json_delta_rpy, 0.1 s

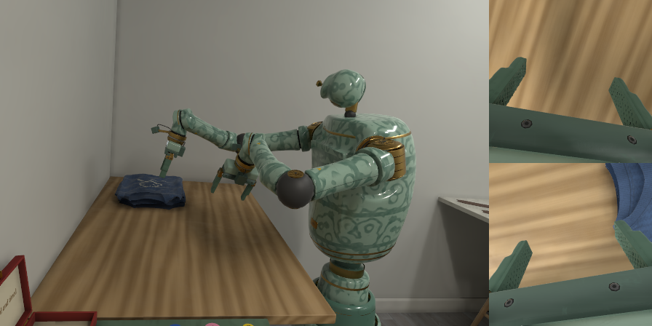R 687 -224 984, 29 0 -96, -1 -100 0, 100. L 465 -27 970, 24 -42 -87, -97 -10 -22, 100. Base. Camera 679 1189 1319, -20 -96 -19, -98 18 11

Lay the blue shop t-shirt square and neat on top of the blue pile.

{"base": {"forward": -4.8, "left": 8.9, "turn_left": 0.0}}
